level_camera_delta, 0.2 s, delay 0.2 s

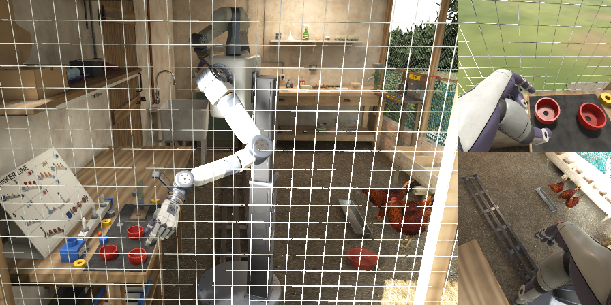R -141 221 2012, -34 92 19, 82 18 55, 96, tips 15 -12 123, 21 106 124, 4 106 125, -13 107 122, -28 104 102. L -267 637 1061, -62 77 -13, -21 0 98, 47, tips 15 -5 124, 15 -90 125, 6 -44 74, -10 -40 66, -22 -39 60. Base. Camera 1571, 0 31 95, 100 -1 0

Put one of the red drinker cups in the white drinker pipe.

R500500500 L513507489500499500501t500500500i500500500m500500499r500500500l501500499 B500500500
